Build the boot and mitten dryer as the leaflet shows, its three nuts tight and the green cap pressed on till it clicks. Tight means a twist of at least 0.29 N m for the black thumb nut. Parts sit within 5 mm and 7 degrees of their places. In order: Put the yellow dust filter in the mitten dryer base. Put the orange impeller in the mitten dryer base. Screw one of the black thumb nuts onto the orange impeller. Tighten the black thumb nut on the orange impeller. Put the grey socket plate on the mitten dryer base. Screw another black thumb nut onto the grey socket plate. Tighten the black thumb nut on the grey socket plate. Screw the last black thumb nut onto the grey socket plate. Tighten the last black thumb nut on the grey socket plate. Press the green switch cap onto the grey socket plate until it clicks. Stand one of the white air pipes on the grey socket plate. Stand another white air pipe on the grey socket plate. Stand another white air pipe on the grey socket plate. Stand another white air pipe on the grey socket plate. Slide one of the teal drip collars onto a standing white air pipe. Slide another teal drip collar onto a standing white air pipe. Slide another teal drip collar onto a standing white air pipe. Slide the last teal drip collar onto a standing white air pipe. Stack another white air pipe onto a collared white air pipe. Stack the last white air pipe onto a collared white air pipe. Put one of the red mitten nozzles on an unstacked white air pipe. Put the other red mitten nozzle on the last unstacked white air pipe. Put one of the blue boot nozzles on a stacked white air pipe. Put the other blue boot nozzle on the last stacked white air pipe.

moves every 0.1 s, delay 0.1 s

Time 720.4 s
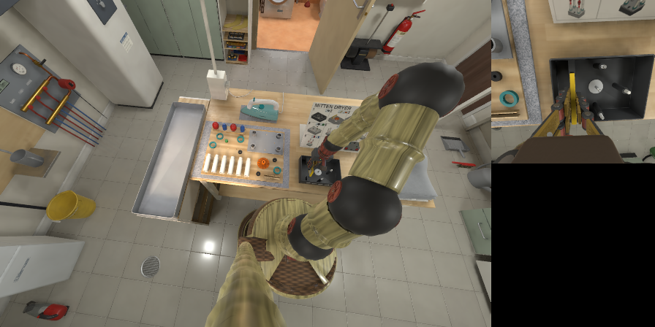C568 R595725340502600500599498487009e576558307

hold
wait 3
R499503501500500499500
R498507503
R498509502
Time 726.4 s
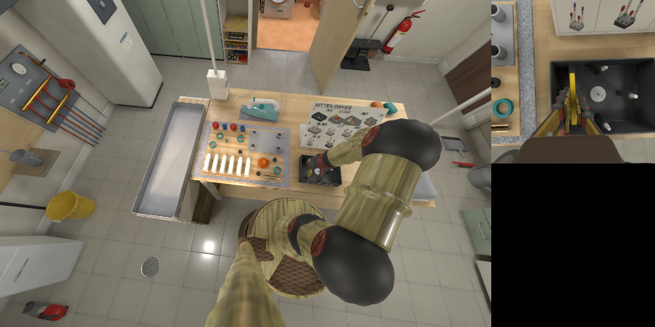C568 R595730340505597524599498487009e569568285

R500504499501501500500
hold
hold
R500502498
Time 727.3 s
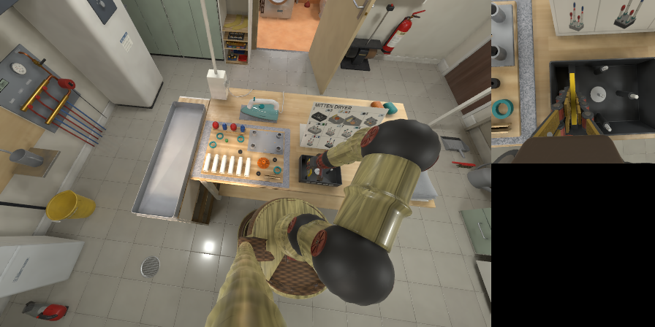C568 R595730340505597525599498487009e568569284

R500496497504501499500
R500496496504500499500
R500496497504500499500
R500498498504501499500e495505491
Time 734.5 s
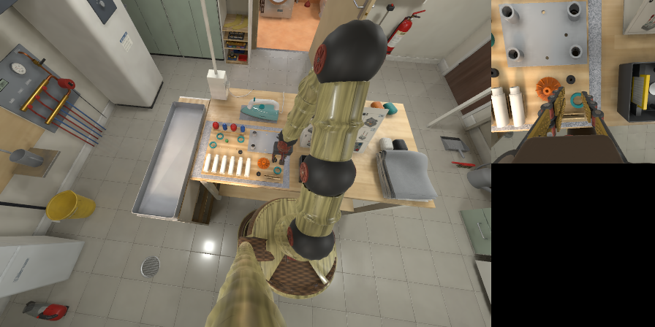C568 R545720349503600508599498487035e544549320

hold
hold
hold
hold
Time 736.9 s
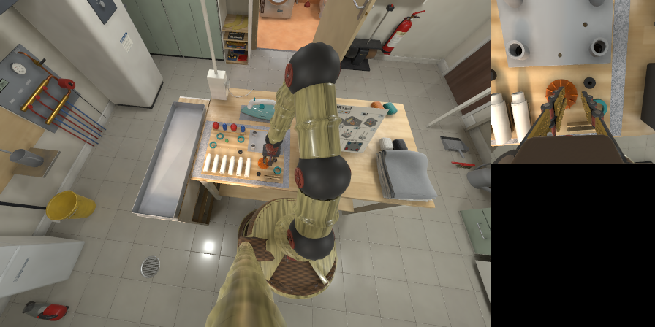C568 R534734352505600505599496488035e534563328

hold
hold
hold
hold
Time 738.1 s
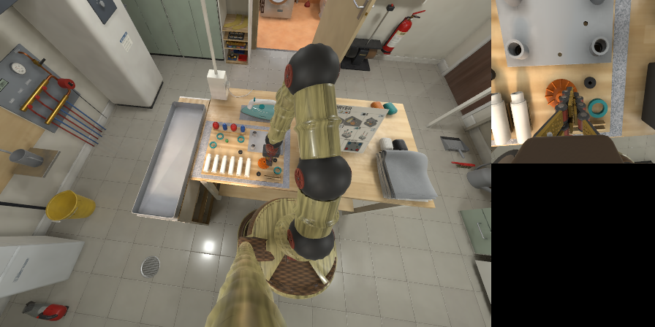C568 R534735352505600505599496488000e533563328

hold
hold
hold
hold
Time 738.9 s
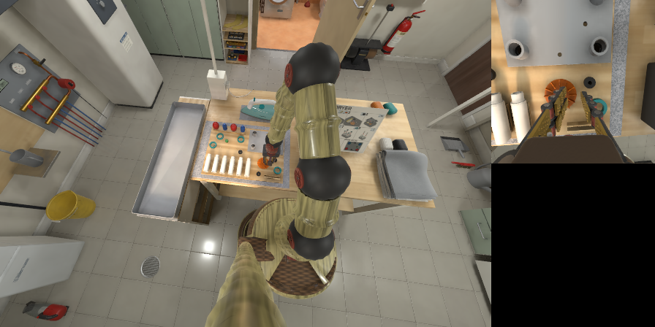C568 R534735352505600505599496487034e533563328

R501501498
hold
hold
R501493498
R500485497
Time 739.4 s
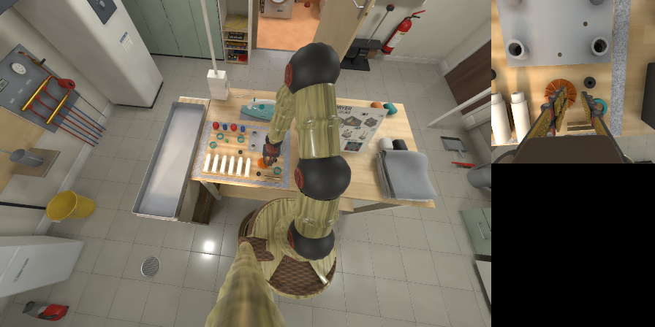C568 R534734352505600504599496487034e533562328

R500477498
R500476496
R500484496
hold
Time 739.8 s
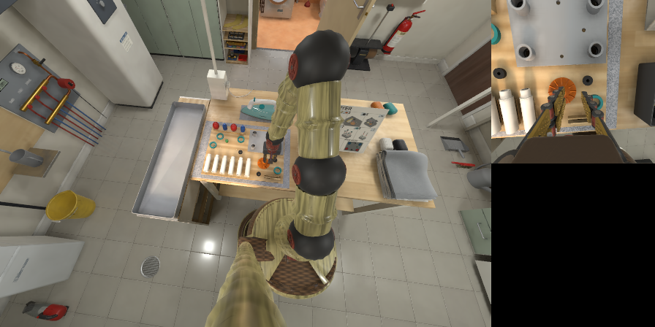C568 R534726352505600505599496488035e534554324

R501501498
R501502499
hold
R501500498
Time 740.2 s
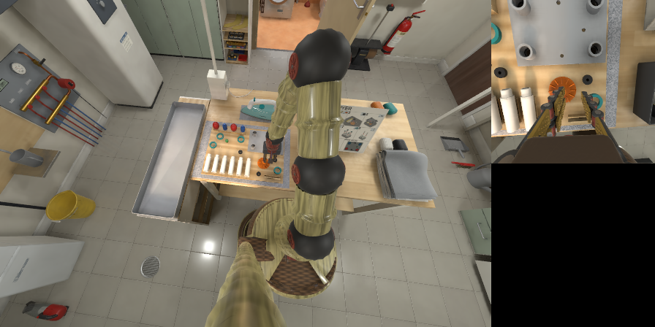C568 R534726352505600504599495487035e534555325

hold
hold
hold
R496504499
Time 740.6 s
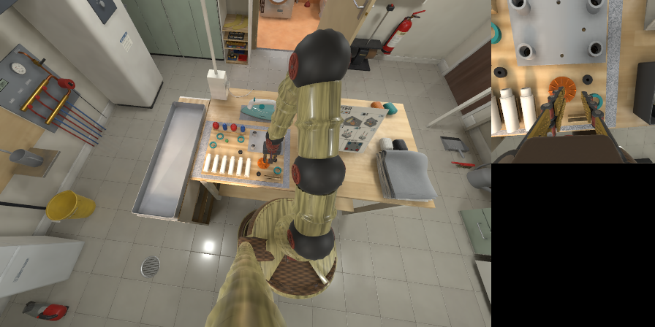C568 R534726352505600504599496488035e534555325

R492509499
R493515499499500500500
R497518499
R501518499
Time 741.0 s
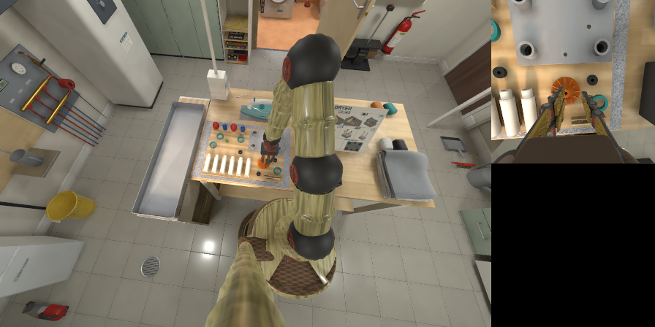C568 R531732352505600503599495488035e531560329

R502515498
R502508498
R502506498500501500465
hold
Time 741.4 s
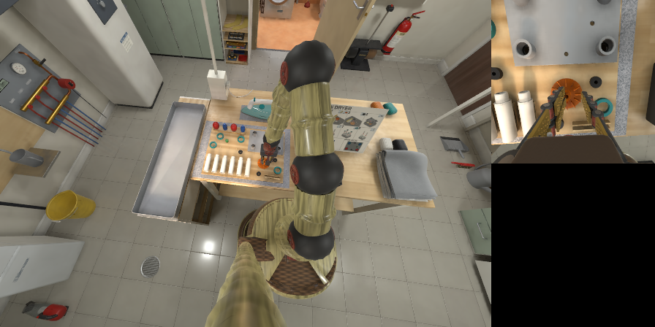C568 R531735353504600504599497487035e531563331

hold
hold
R504505498
hold
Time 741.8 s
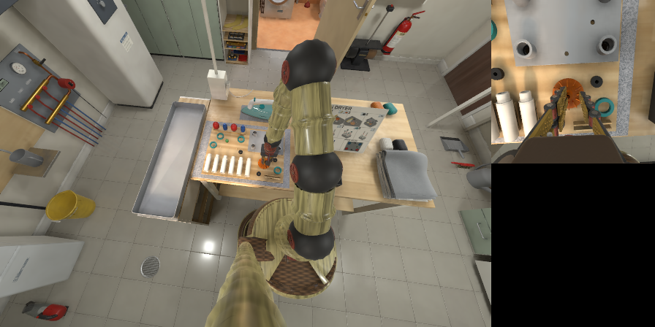C568 R531735353502600504599498487023e532562331

hold
R505504499499499497500
hold
hold
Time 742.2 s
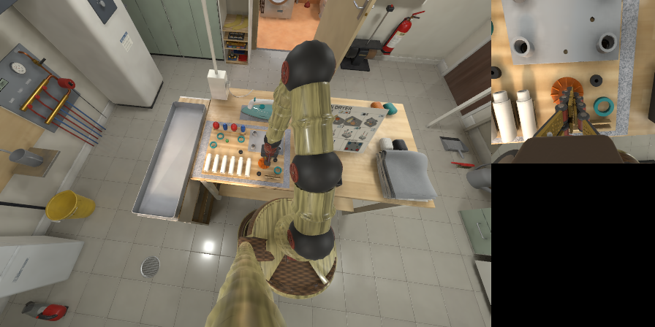C568 R531735352503600503599497487000e532563331

hold
hold
R503502501500500499535
hold
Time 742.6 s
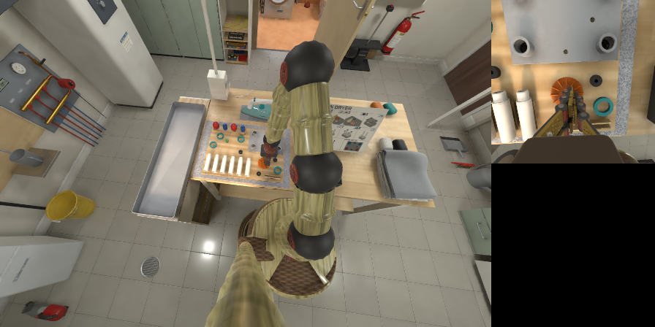C568 R531735352504600503599497487000e532563332

hold
hold
hold
hold
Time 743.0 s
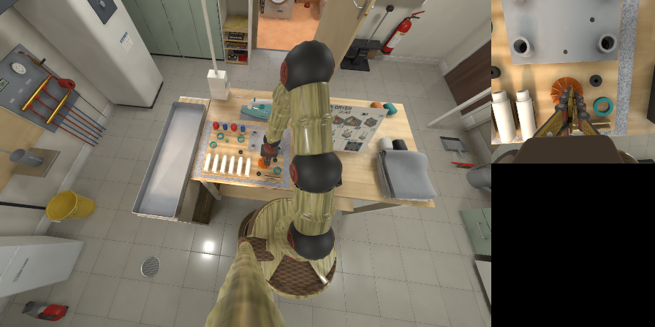C568 R531735352504600503599496488003e532563332

hold
hold
hold
hold
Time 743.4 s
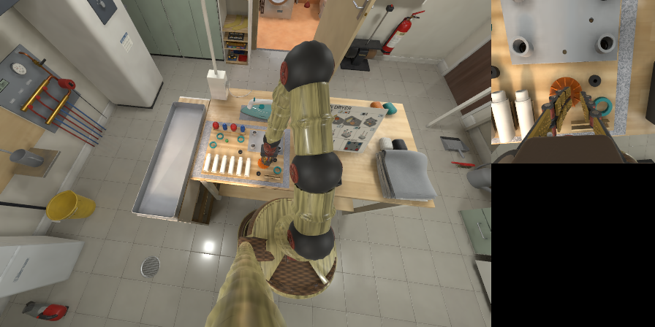C568 R531736352504600503599496488033e531563332

hold
hold
R502493501
R501484501
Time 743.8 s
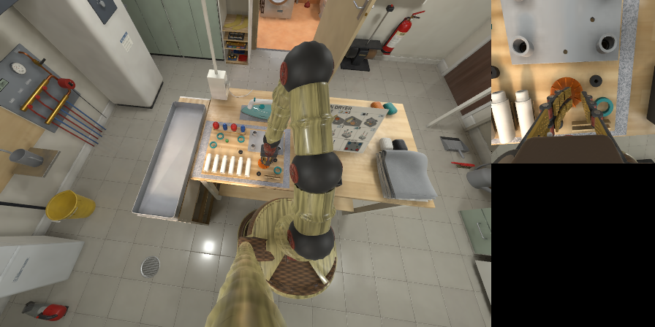C568 R531735352504600503599496488033e531563331

R500476500
R499475497
R500483496
hold
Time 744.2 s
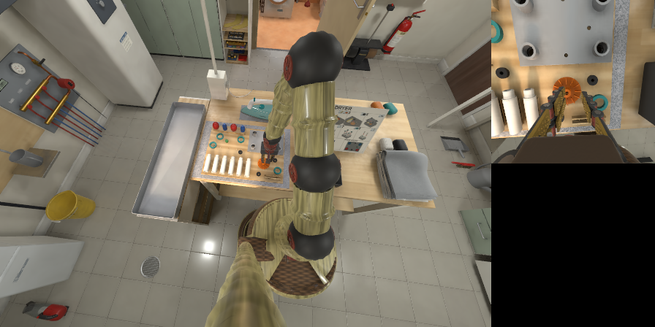C568 R531727352505600503599496487035e532556325

R501500498
R501502499
hold
R501500498
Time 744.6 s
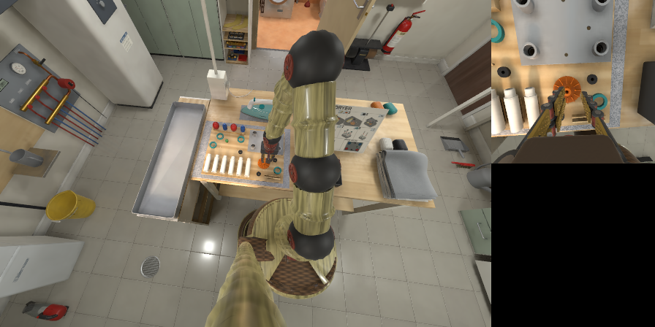C568 R531727352505600503599496487035e531556326

hold
hold
R499509499
R498519500
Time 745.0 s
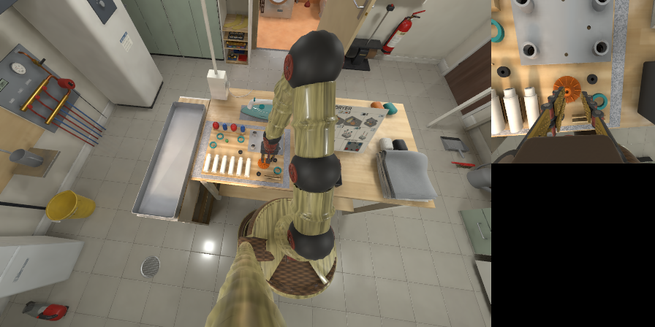C568 R530728352505600503599496487035e531557327

R498524500
R500520500500500501500
R501511498
R503506497500500500464
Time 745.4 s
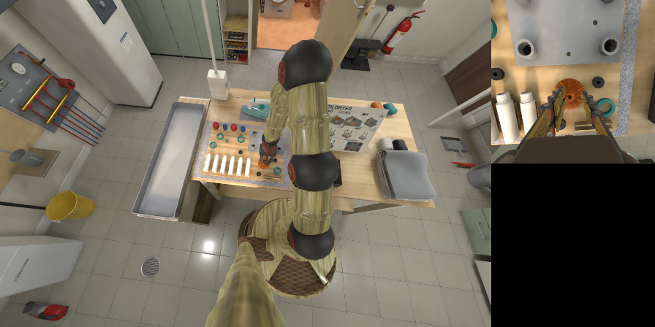C568 R530735353503600504599497487036e531563331

hold
hold
hold
hold
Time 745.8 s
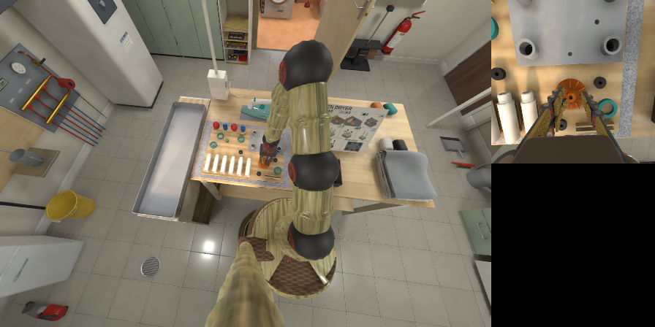C568 R530736353502600504599498488034e532563332

hold
hold
R507506497
hold
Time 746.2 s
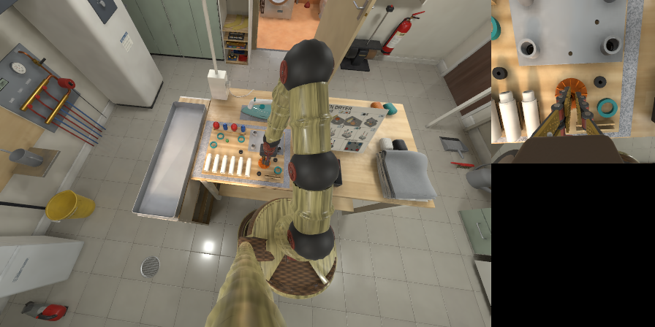C568 R530735353502600504599498488000e532563332

hold
hold
hold
R504504500499500498535
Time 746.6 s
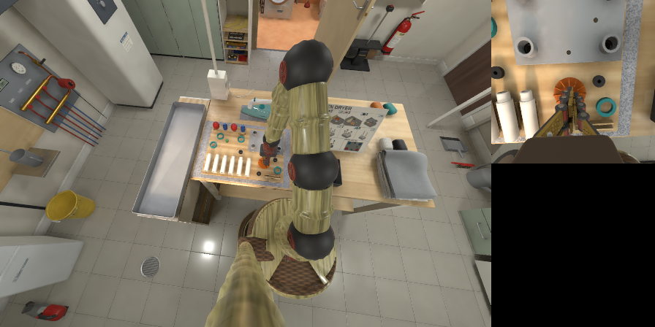C568 R530735353503600503599498487000e531563332

hold
hold
hold
hold
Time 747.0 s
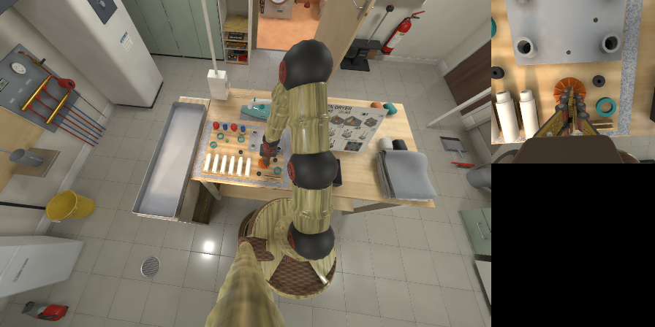C568 R530735353503600503599497487000e531563332

hold
hold
hold
hold
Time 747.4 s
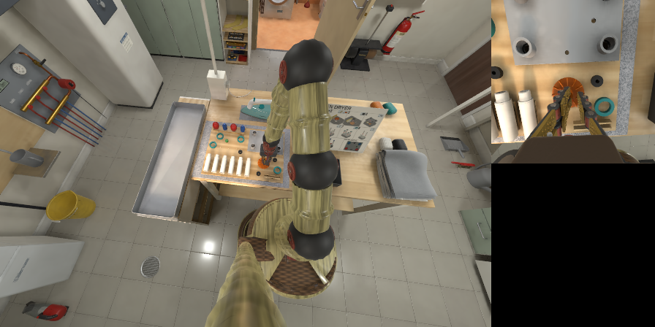C568 R530735353503600503599497488028e530563333

hold
hold
hold
hold
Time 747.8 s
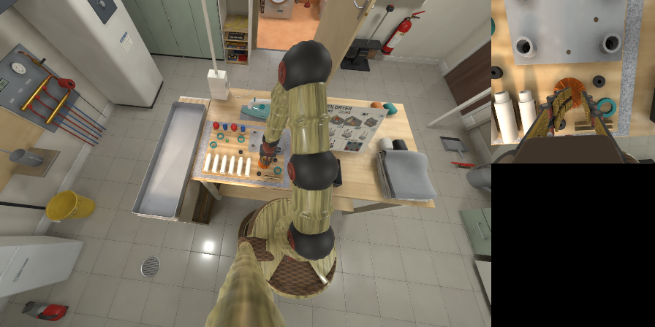C568 R530736353504600503599497488034e531564332

R503494500
R502486500
R500477500
R499474497
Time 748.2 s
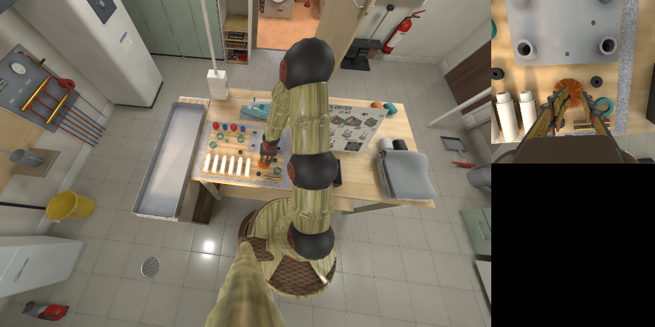C568 R530732352504600502599496487034e530560328

R500482496
hold
R501501498
R501502500
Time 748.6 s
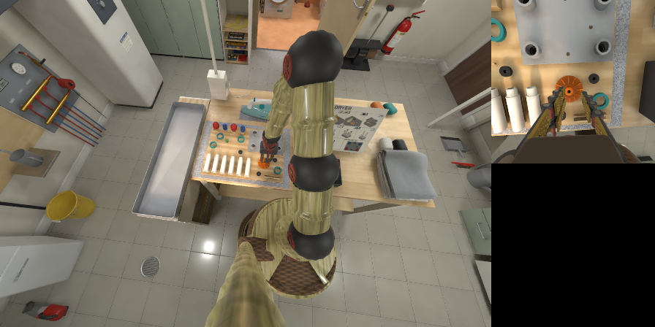C568 R530727352504600503599496487035e531556326

R501502499
hold
hold
hold
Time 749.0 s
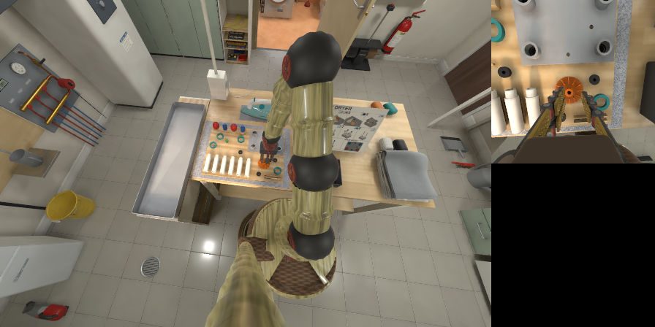C568 R530728352504600502599496488035e531557326

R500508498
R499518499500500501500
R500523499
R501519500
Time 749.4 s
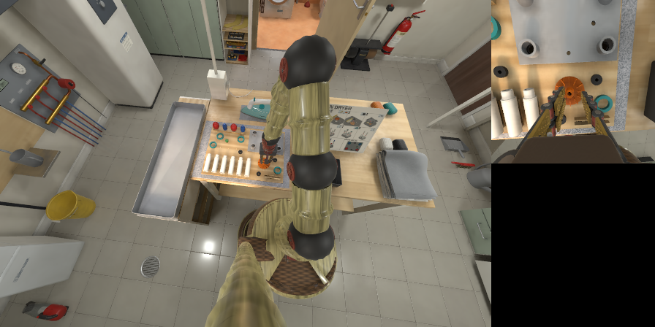C568 R529734352504600502599497488035e530562331

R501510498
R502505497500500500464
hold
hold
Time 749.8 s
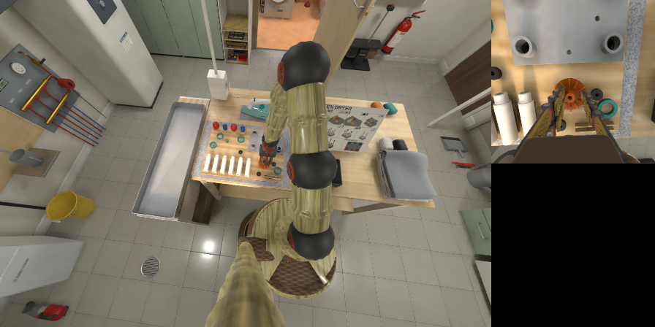C568 R529737352503600502599497488035e530564332

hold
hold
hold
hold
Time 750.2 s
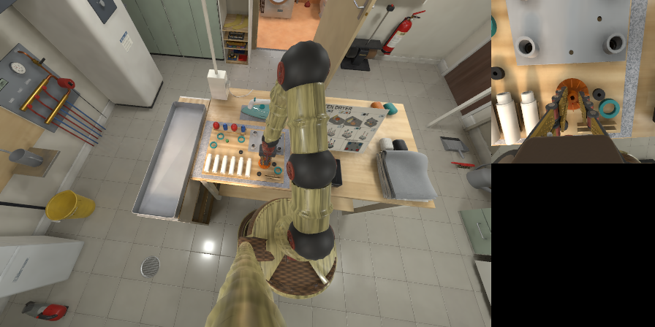C568 R529737352503600502599497488021e531564332

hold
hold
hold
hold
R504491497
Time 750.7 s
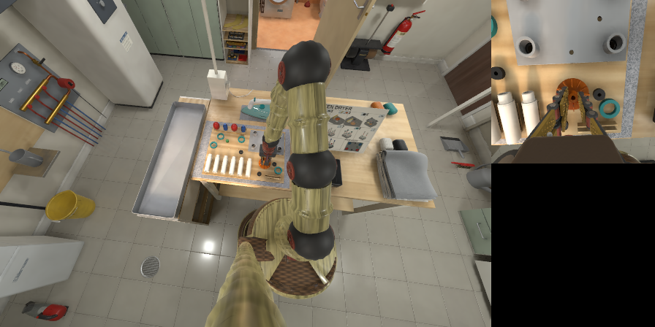C568 R529737352502600503599498488020e531564332

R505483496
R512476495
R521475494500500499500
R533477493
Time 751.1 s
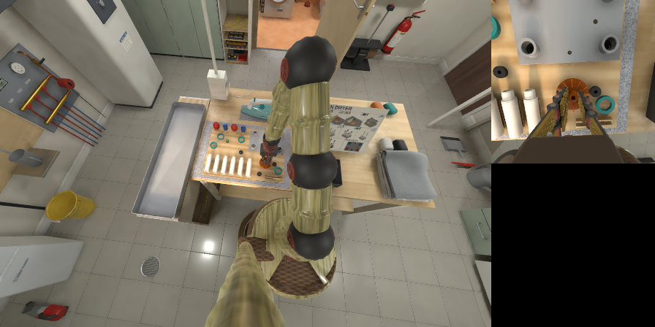C568 R531732351503600502599497488020e532559329

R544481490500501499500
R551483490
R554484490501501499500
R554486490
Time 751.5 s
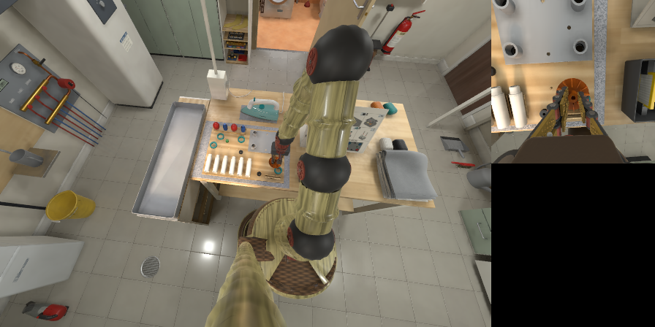C568 R549723348503600503599497487020e548551322

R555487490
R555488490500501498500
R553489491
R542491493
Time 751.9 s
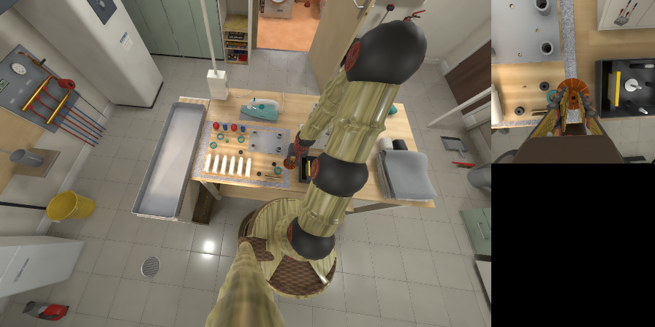C568 R567720345504600504599497486020e560549318

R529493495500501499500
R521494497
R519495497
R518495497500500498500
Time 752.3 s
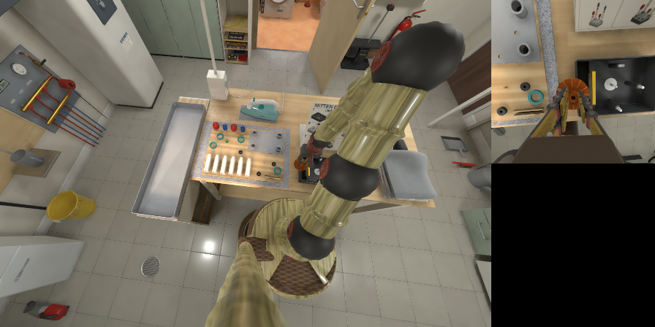C568 R580717342505600504599496485020e568547314

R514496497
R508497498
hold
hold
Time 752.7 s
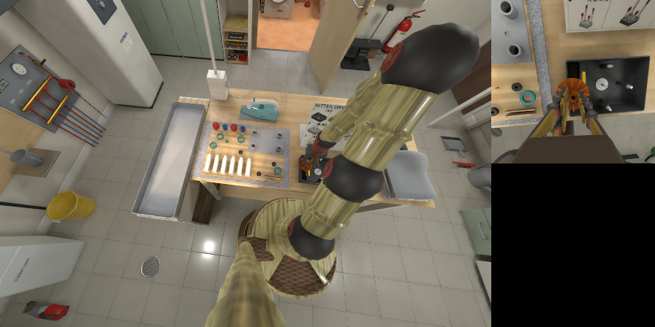C568 R586717341506600504599495485020e571547312

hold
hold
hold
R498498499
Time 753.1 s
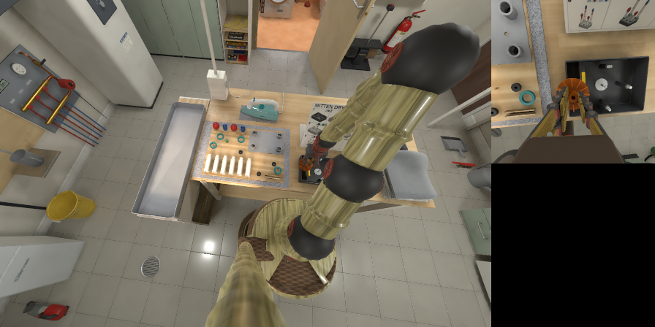C568 R586716341506600504599494485020e571547312

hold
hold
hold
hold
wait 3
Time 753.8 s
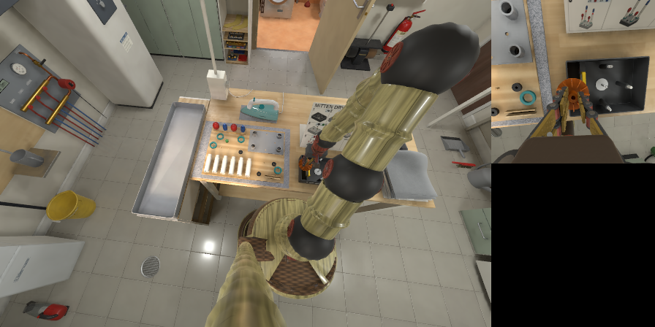C568 R586716342506600504599494485020e571546312

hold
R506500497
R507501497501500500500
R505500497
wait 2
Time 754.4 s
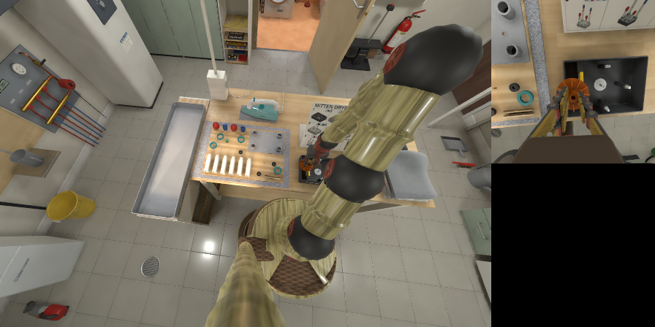C568 R588717341506600505599495485020e572547312

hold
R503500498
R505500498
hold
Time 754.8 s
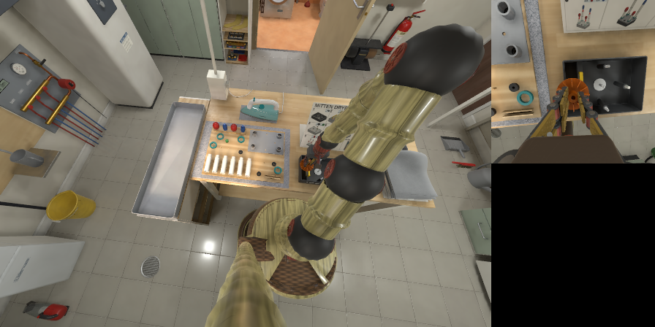C568 R588717341506600505599494485020e573547312

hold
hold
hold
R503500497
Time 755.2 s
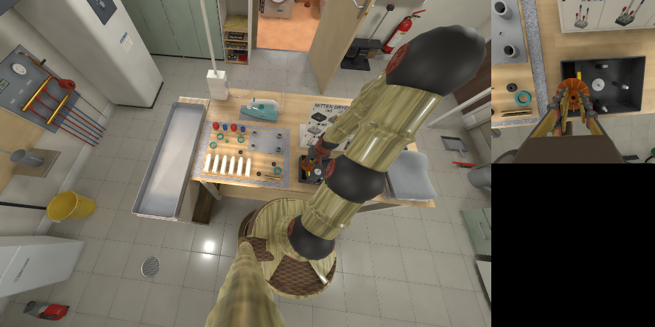C568 R589717341506600505599495485020e573547312

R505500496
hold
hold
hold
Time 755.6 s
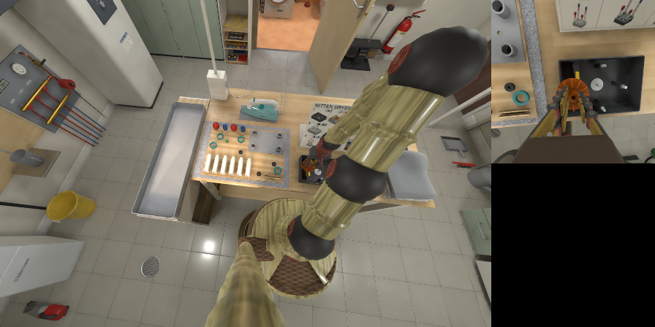C568 R591717340506600505599495485020e575547311

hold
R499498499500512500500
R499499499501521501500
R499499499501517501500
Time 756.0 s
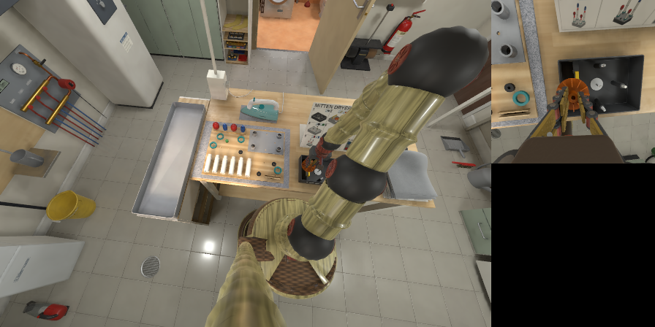C568 R591717340507600504597495475020e574547312

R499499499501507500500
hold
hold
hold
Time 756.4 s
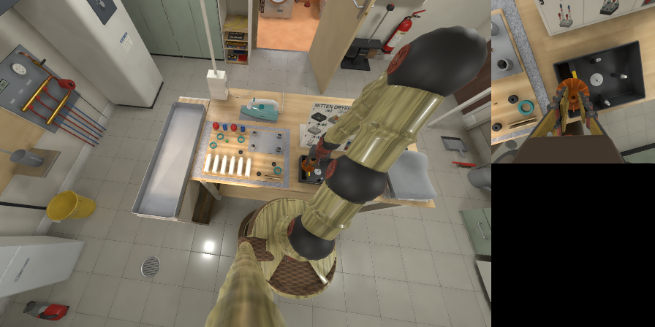C568 R590717340507600504594495465020e574547312

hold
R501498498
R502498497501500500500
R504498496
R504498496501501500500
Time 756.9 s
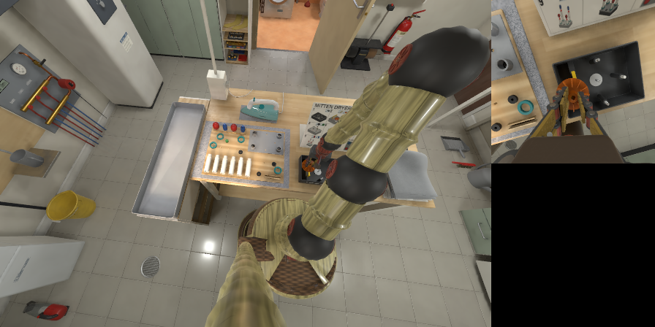C568 R591717340506600505594496465020e575547311

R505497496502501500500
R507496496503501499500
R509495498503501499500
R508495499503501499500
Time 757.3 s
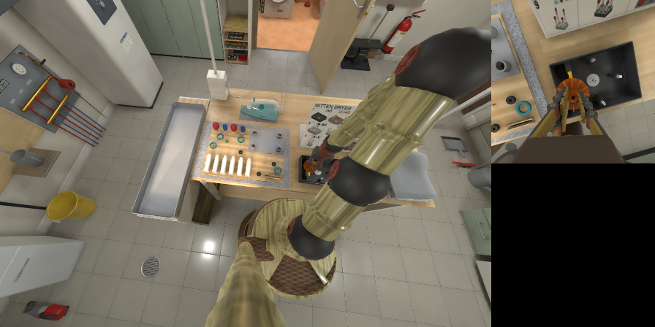C568 R594716339507599508593496464020e576546309

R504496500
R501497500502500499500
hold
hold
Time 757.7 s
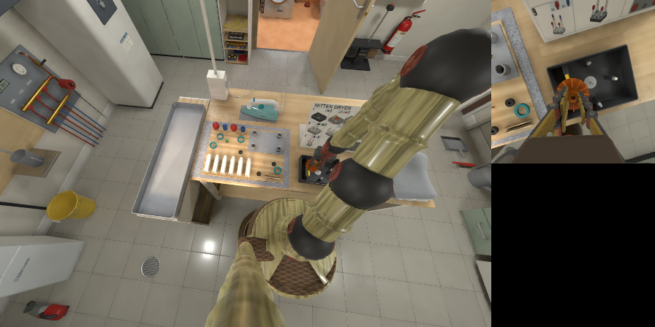C568 R596716339507599511593497463020e577546307

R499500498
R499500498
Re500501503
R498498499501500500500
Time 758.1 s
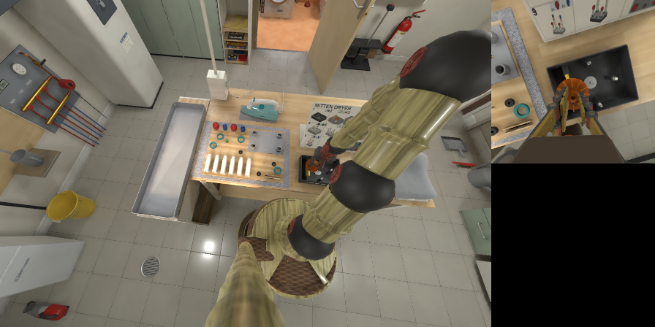C568 R596716339508599511593497463020e577546307

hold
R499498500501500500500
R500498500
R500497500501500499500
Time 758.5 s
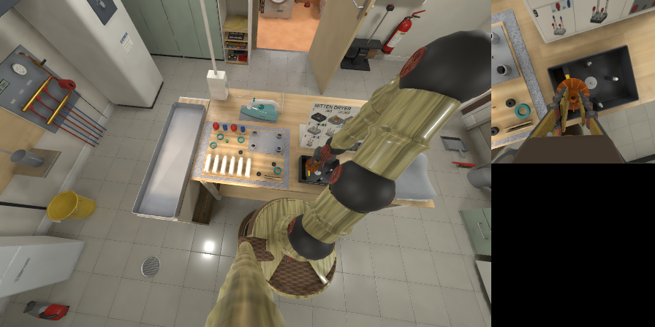C568 R596716340508599512593497463020e577546307

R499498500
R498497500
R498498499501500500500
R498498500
